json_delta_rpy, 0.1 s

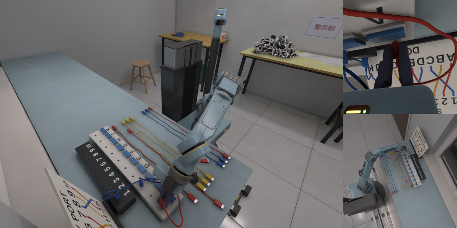R 318 -636 48, 1 -63 -77, 100 0 1, 11. Base. Camera 478 -782 555, -55 58 -60, 72 70 2

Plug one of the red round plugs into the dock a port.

{"arm": {"position": {"x": 0.0, "y": 0.1, "z": -0.3}, "grip": 0.00}}
